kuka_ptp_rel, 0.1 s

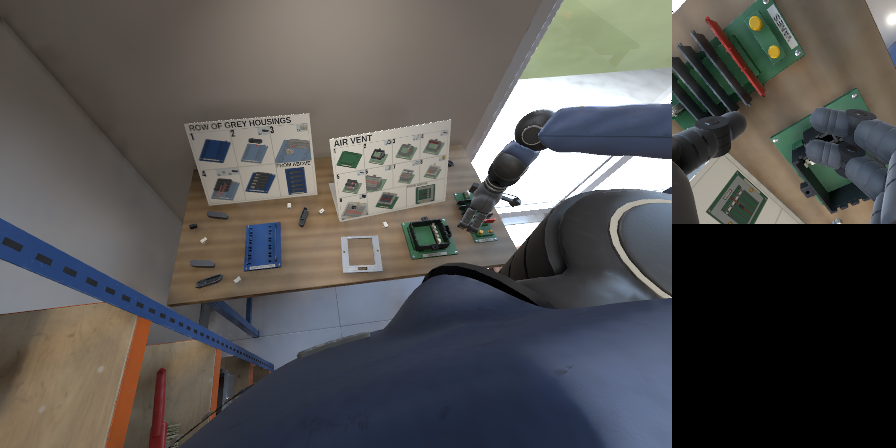R joints 84 100 -116 121 -60 -19 -16, 361 -673 947, 4 -6 -100, -52 85 -7, 55, tips 0 -46 174, 15 31 161, -15 31 160. Torso joints 918. Camera 114 -43 1720, 47 -24 -85, -47 -88 -1

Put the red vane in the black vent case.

PTP_REL {A1 -0.46, A2 0.68, A3 0.29, A4 -0.50, A5 0.91, A6 0.15, A7 -5.24}
GRIP(34.8)
SET_thumb({thumb_x 0.0, thumb_y 3.9, thumb_z -3.2})
SET_index({index_x 0.0, index_y -5.7, index_z -0.1})
SET_middle({middle_x 0.0, middle_y -5.4, middle_z -0.4})
